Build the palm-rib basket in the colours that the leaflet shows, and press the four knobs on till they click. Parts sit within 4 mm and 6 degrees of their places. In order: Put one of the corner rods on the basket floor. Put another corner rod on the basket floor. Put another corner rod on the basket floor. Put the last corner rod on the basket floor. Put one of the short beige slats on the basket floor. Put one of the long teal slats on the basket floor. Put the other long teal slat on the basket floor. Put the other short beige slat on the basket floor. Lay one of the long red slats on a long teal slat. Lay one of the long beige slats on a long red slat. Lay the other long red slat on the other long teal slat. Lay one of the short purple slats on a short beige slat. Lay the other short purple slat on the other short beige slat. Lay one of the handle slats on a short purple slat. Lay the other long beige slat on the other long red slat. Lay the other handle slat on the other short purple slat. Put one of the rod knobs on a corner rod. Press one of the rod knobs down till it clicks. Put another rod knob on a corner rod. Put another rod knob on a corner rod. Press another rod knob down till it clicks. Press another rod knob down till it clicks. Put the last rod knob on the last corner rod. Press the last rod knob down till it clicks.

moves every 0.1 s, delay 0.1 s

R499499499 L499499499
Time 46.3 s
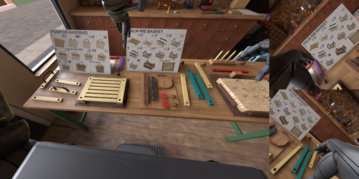C553 R590549312500600500511500599080t513490603i518589604m503590605r489590602l476588586e617519220 L487546354500600500490500401081t513510603i518411604m503410605r489410602l476412586e416501296

R500500499
R504501500501501502500
R511504503502503505500
R519508507504506509500
R525515512504507513500e514538504 L499500499
R527523519505508516500e516548511
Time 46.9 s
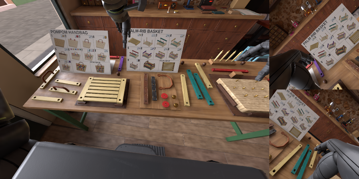C553 R593550313495600502513499599080t513490603i518589604m503590605r489590602l476588586e619523220 L487546354500600500490500401081t513510603i518411604m503410605r489410602l476412586e417501296

R523532527504507518500e517558521
R514540537503505519500e515560533
R499547547501501518500e510562547
R481550558499497514500e503556562 Le500500500
R462548565498493509500e496546572
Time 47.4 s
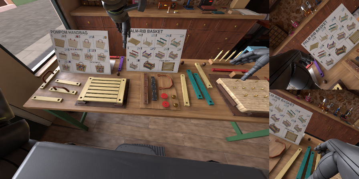C553 R600565327468594508522499598080t513490603i518589604m503590605r489590602l476588586e625550234 L487546354500600500490500401081t513510603i518411604m503410605r489410602l476412586e416501296

R445541569497490502500e487530582
R434532568497488495500e479512586
R429523563498487489500e473495583
R432513556500487484500e468482577
R439505548502488480500e466474567
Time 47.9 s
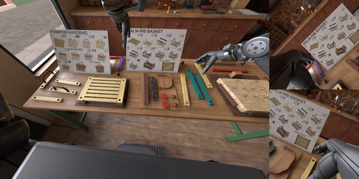C553 R581580352466594499509505599080t513490603i518589604m503590605r489590602l476588586e620557260 L487546354500600500490500401081t513510603i518411604m503410605r489410602l476412586e416501296

R450498540503490478500e465469555 Le501497501
R462494532504492479500e469469542
R473493524504495482500e473473532
R483493516504497486500e480479521
R491495509
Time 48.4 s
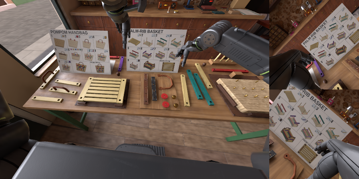C553 R562580369494600498495502600080t513490603i518589604m503590605r489590602l476588586e606544284 L487547353500600500490500401081t513510603i518411604m503410605r489410602l476412586e417500295

R496496503502499496500
hold
R499499499
hold
hold
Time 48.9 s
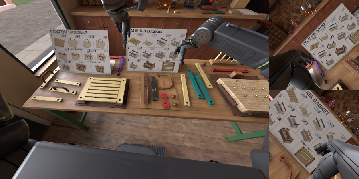C553 R561579371500600500494500600080t513490603i518589604m503590605r489590602l476588586e605543285 L487546353500600500490500401081t513510603i518411604m503410605r489410602l476412586e417500295

hold
hold
R499498498
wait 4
R499497499 L499497499
R499490499e499491501 L499490499e500493502
R499481499e499482501 L499481499e500484502
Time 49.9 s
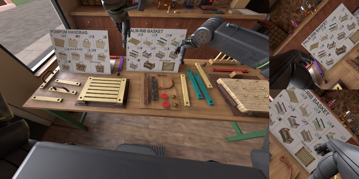C553 R561579371500600500494500600080t513490603i518589604m503590605r489590602l476588586e605542285 L487546353500600500489500401081t513510603i518411604m503410605r489410602l476412586e417500295

R500472498e499474501 L499472498e500476502
R500468498e499471501 L499468498e501473501
R500468498e498472502 L500468498e501473501
R499473499e498474502 L500473499e501474502
R499482499e499480502 L500483499e501479502
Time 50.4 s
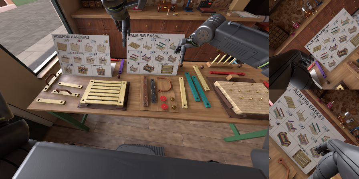C553 R561577370500600500494500600080t513490603i518589604m503590605r489590602l476588586e605541285 L487544353500600500490500401081t513510603i518411604m503410605r489410602l476412586e417499295

hold
hold
hold
hold
hold
B502496500
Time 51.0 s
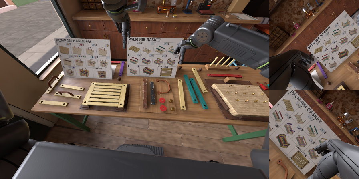C553 R561579370500600500494500600080t513490603i518589604m503590605r489590602l476588586e605542285 L487546353500600500490500401081t513510603i518411604m503410605r489410602l476412586e417500295

L499499499 B504490500
B507482501
B509476501
B512470501
B514464501
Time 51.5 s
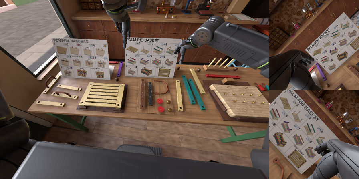C553 R561579371500600500494500600080t513490603i518589604m503590605r489590602l476588586e607543285 L488546354500600500489500401081t513510603i518411604m503410605r489410602l476412586e419501296

B516458502
B518453502
B521448502
B522444502
B523440502
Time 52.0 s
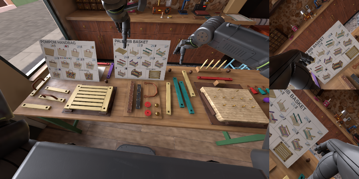C553 R561579371500600500494500600080t513490603i518589604m503590605r489590602l476588586e605542285 L487546354500600500489500401081t513510603i518411604m503410605r489410602l476412586e417501296

R501500499 B525437502
B526434502
B526432502
B527431503
B528431503
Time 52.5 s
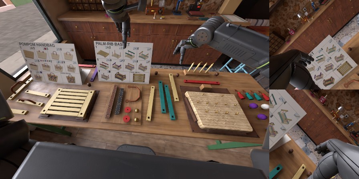C553 R561579371500600500494500600080t513490603i518589604m503590605r489590602l476588586e609542286 L487546353500600500490500401081t513510603i518411604m503410605r489410602l476412586e420500296

B528431503
B527431502
B526432502
B526434502
B525437503
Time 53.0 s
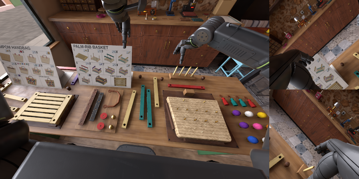C553 R561579370500600500494500600080t513490603i518589604m503590605r489590602l476588586e608542286 L487546353500600500490500401081t513510603i518411604m503410605r489410602l476412586e420500296

B523440502
B522444502
B520449502
B518453502
B516458501
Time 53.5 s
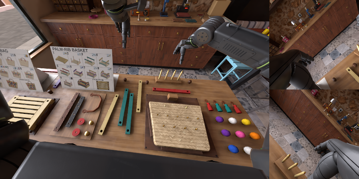C553 R560579370499600500494500600080t513490603i518589604m503590605r489590602l476588586e607542285 L487546353499600500490500401081t513510603i518411604m503410605r489410602l476412586e418500296

B514464501
B512470501
B510476501
B507483501
B504490501
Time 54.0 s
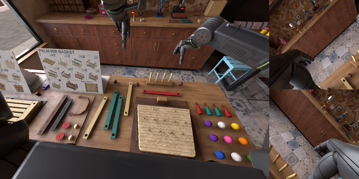C553 R560579370499600500494500600080t513490603i518589604m503590605r489590602l476588586e604542285 L487546353499600500490500401081t513510603i518411604m503410605r489410602l476412586e415500295

hold
hold
hold
hold
hold
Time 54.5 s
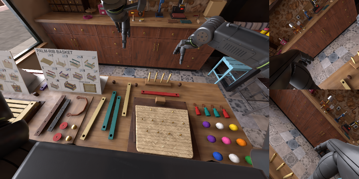C553 R561579370500600500494500600080t513490603i518589604m503590605r489590602l476588586e605542285 L487546353500600500490500401081t513510603i518411604m503410605r489410602l476412586e417500296

L506508503t500497501i500503501m500503500r500503500l500502501
L511518507500501500500t500492501i500509501m500509500r500509500l500506503
L520533513500502500500t500488501i500512501m500512500r500512500l500508504
L528545519500503500500t500488500i500512500m500512500r500512500
L534555524500504500500t500489500i500511500m500512500r500512500l501506503e535522530
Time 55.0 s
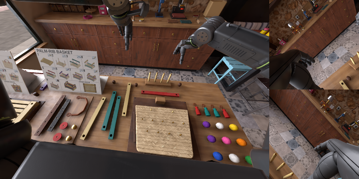C553 R561579371500600500494500600080t513490603i518589604m503590605r489590602l476588586e605542285 L492553357499600500488500401068t513501605i518421606m503420605r490420602l476418589e422503301

L538561526501505499500t500489500i500511500m500512500r500512500l501509502e540526531
L540564526501505499500t500495500i500502500m500501500r500506500l500509502e543531531
L541565526501505499500t501481498i500508499m500504499r500505500l500509501e545537530
L541565527501506499500t500497500i500503500m500504500r500503500l500503500e543548530
L540565527501506499500t500498500i500504500m500505500r500503500l500504500e541555527
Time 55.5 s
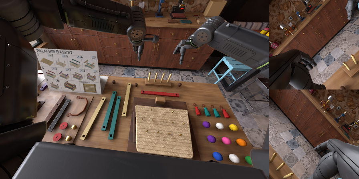C553 R561579370500600500494500600080t513490603i518589604m503590605r489590602l476588586e605543284 L507578367499600499482499402040t513484604i518433605m503430605r490432602l477431592e439516313

L537563524501505499500t500499500i500502500m500501500e538561524
L531559521501504499500t500502500i500501500m500502500e533560518
L522549514
L513538508
L506522503
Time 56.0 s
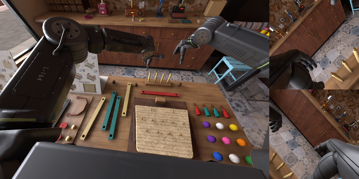C553 R561579370500600500494500600080t513490603i518589604m503590605r489590602l476588586e605542284 L520600376499600499476498403037t513485604i518436605m503435605r490435602l477433592e450534319

hold
L500503500
hold
hold
hold
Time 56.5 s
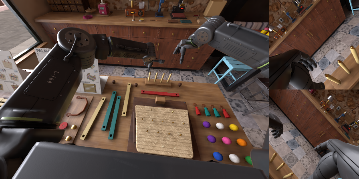C553 R561579370500600500494500600080t513490603i518589604m503590605r489590602l476588586e605542284 L522605377500600500476500403038t513486604i518436605m503436605r490435602l477433592e452539320

hold
hold
L497498498
hold
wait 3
L503502497500501500500t500498500i500503500m500502500r500503500l500502500
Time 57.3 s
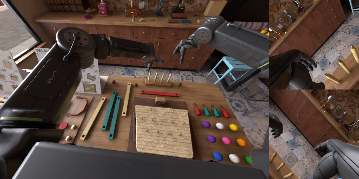C553 R561579370500600500494500600080t513490603i518589604m503590605r489590602l476588586e605542284 L522605377500600500476500403038t513486604i518436605m503436605r490435602l477433592e451538320

L507505495501502500500t500495500i500505500m500505500r500505500l500504500
L508507495i500505500r500505500l500504500
L506509496501502500500t500496500m500504500r500504500l500504500
L503513497m500501500
L500518498t500494499i500504499m500501500
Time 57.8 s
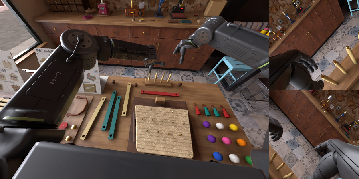C553 R561579370500600500494500600080t513490603i518589604m503590605r489590602l476588586e605542284 L524608376500600500473500404028t513481604i518441605m503441605r490440602l477438592e453540320

L499525499t499500500i500501500
L499531499t500496500i500503500m500502500e503528502
L499535499t500501500i500498500m500501500
L499535499t500501500
L498532498i500498500m500499500
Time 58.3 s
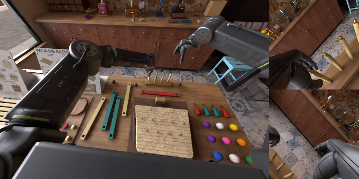C553 R561579370500600500494500600080t513490603i518589604m503590605r489590602l476588586e605542284 L524619376500600500473500404023t513478604i518443605m504442605r490441602l477439592e454547320

L499526498
L499518498
L499512499
hold
hold
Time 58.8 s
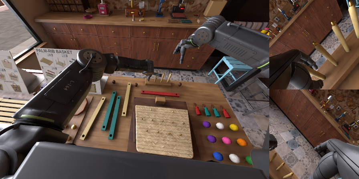C553 R561578370500600500494500600080t513490603i518589604m503590605r489590602l476588586e605542284 L524628376500600501473500404026t513480604i518441605m503441605r490441602l477439592e456555320

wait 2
Lt500498500i500502500m500502500r500503500l500503500
Lt500496500i500504500m500505500r500505500l500505500
Li500504500r500505500l500505500
Lt500496500i500504500m500505500r500505500l500505500
Lt500497500i500504500m500505500r500505500l500506500
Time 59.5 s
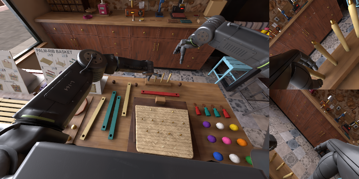C553 R561578370500600500494500600080t513490603i518589604m503590605r489590602l476588586e605542284 L524629376500600501473501404019t513477604i518445605m504446605r490445602l476444592e456555320

Lt500497500i500504500m500505500r500505500l500506500
Lt500497500i500505500m500505500r500504500
Lt500497500i500505500r500503500
Lt500496500
Lt500496500i500501500
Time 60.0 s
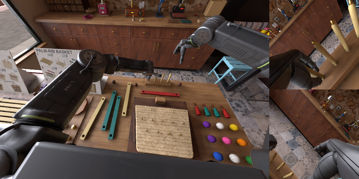C553 R561578370500600500494500600080t513490603i518589604m503590605r489590602l476588586e605542284 L524629376500600501473501404009t513473604i518451606m504452605r490452602l476450592e456555320

Lt500497499i500502499r500505500l500505500
Lt500497499i500503499m500501500
Lt501496499i500505499m500503500r500506500l501506500
hold
hold
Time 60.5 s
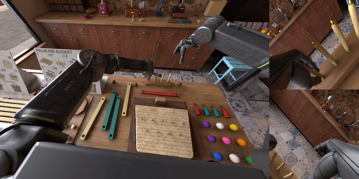C553 R561578370500600500494500600080t513490603i518589604m503590605r489590602l476588586e605542284 L524629376500600501473501404006t512472604i518451606m504454605r490457603l477456592e456555320

Lt501495498i499505498m500501499l500502500
Lr500501500
Lt501495499
Lt501494499i500505499
Rt500505501i500495501m500494500r500494500l500496502 L499494498
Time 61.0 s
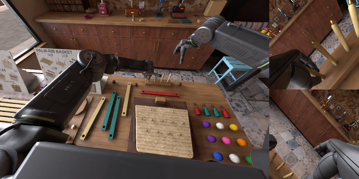C553 R561578370500600500494500600080t513490603i518589604m503590605r489590602l476588586e605542284 L524629376500600501473501404006t512472604i517452605m504455604r490459602l477458592e456555320

Rt500511501i500489501m500489500r500489500l500492504 L499485498
R498506500i500488501m500488500r500488500l500492504 L494477496
R498520501t500512500i500488500m500488500r500488500l500494503 L486472492t501495499e482477502
R497539503t500512500i500489500m500488500r500488500l501493503 L473469485t501496499e467471502
R496557505t500513500i500489500m500488500r500488500l501491502 L460465477499500500500t501497499i499504498e453466500
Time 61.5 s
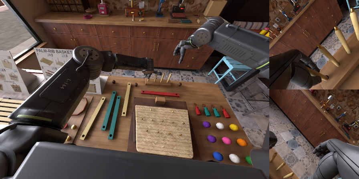C553 R560582371500600500494500600059t513503604i518574606m503575605r490575602l476579590e604544285 L522622375500600501473501404005t512471605i518452606m504455605r490459602l477458592e450548321

R496564505t500507500i500498500m500498500r500494500l500491501 L451464472m500500501e444464496
R496557504t501520497i500491499m500495499r500496500l500492500 L448463470t501497499i500503499m500499501
R497540503t500502500i500497500m500497500r500498500l500499500 L453467473t502495499i500504499
R498522501t501511498i500491499m500494499l500498500 L463474478t502493498i500505498m500501499
Rt499493501i500501500m500498500 L475483484
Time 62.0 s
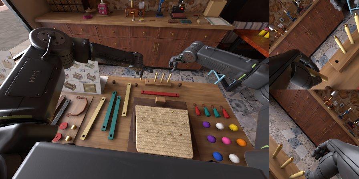C553 R560603373500600499494500600031t513521603i518563605m503566605r490566602l477568592e603552287 L506609366500600501473501404006t513472604i518452606m503454605r490459602l477458592e432537319

L486491491t501495499i499505499
Lt501494499i499506499
L498498498499500500500t501493498i499507498m500501500
Rt500499500 L499499499t501494498i500506498
Lt501495498i500505498
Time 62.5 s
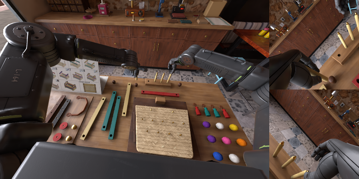C553 R559606373500600500494500600037t512514604i518564605m503564605r490565602l477567592e603554287 L499605362500600500473500404005t513471605i517452606m503455605r490459602l477458592e425534317

R500499498500501499500t500503500i500498500m500498500r500497500l500498500 Lt501497499i500504498m500499500
R504502496500502499500t500505500i500496500m500496500r500495500l500496500 Li500504499
R507504494500503499500i500496500r500495500l500495500
R508507494t500501500i500500501m500501500r500496500l500496500 Lt502494499i500505499m500501500
R506508495t501505499i500498500m500499500l500497500 Lt502493498i499506498
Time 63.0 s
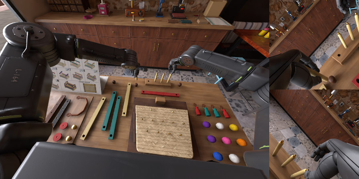C553 R561606372500600500496500600030t512518604i518561605m503561605r490560602l477563592e604554286 L499605362500600500473500404006t513472604i518452606m503455605r490459602l477458592e425534317

R504512497t500501500m500498500
R501517498t500503499m500499500 Lt501495499i499505498
R500525498t500505499i500496499m500499500 Lt501496499i500504498
R499532498t500499500i500499500m500501500 Lt501497499
R500535499t500503500i500498500m500499500e495514503 Li500503499m500499500
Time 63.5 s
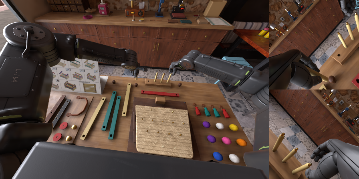C553 R562613372500600500497500600024t513522603i518558605m503560605r490559602l477561592e604558286 L499605362500600500473500404005t513472605i518452606m503456605r490459602l477458592e425534317

R499535499t500497501i500501500e494513504
R499531499t500502500i500499500 Lt501494499i499505499m500501500
R499525499t500498500i500501500 Lt501493498i499506498
R499518499t500498500 Lt501492498
R500512498 Lt501494498i500506498
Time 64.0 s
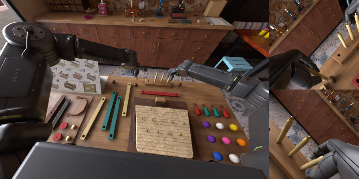C553 R562626372501600500497500600024t513522604i518558605m503559605r490559602l477561592e602562287 L499605362500600500473500404005t513471604i517452606m503456605r490459602l477458592e425534317

Lt501495499i500505499
Lt501496499m500499500
Lt501497500i500504499
hold
R499499499 Lt501497500
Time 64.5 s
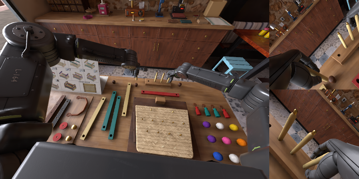C553 R562629371500600500497500600026t512520604i518558605m503559605r490559602l477561592e602563287 L499605362500600500473500404006t513472605i518452606m503455605r490459602l477458592e425534317

hold
Rt500504500i500496500m500496500r500495500l500495500 Lt501497499i499503499
hold
Rm500496500r500495500l500495500
Rt500503500i500496500m500496500r500495500l500495500
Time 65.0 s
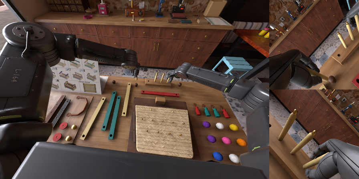C553 R562629372501600500497500600020t513523604i518555605m504556605r490555602l477556592e602563287 L499605362500600500473500404006t513472605i517452606m503455605r490459602l477458592e425534317

Rt500503500i500496500m500496500r500495500l500494500 Lt500498499
Ri500496500m500496500r500495500
Rt500503500i500496500m500496500
Rt500503500i500496500m500496500
Rt500503500
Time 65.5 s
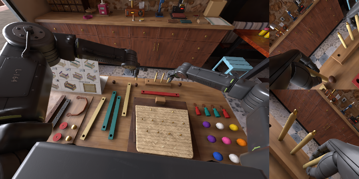C553 R562629372501600500497500600011t513527604i518550605m504550605r490549602l477550592e602563287 L499605362500600500473500404007t512473605i517452606m503455605r490459602l477458592e425534317

Rt500504500 Lt501496499i500503499
Rt500502499m500501500r500496500l500496500 Lm500501500
Rt500503499i500498499m500501500
Ri500497499 Lt501495499
Rt501504499i500496499m500498500r500497500l501497500
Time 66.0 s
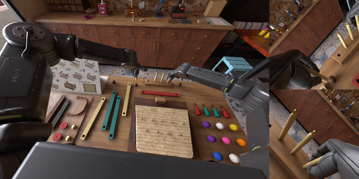C553 R562629372501600500497500600008t512528604i518549605m504549605r490545602l476547592e602563287 L499605362500600500473500404006t513473604i517452606m503455605r490459602l477458592e425534317

Lt501496500
Rt501505499
Lt501497500
Ri499496499
R499498499i499495499 L498499498
